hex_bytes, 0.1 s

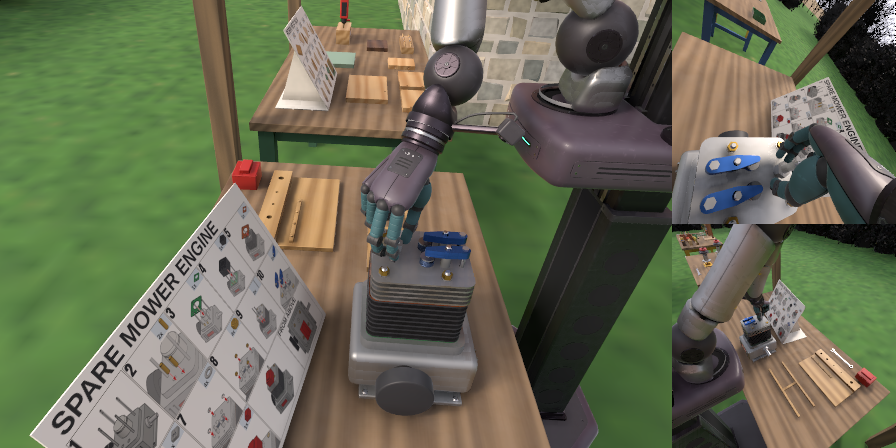R 98 392 496, 0 100 1, -65 1 -76, 28, tips 15 26 125, 24 69 126, 6 68 125, -10 40 66, -21 39 60. Base. Camera 628, 1 59 81, 100 -3 0

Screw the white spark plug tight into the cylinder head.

7FC8087FD8037FE591B62800800800800800800800800800800800800800800800800800800
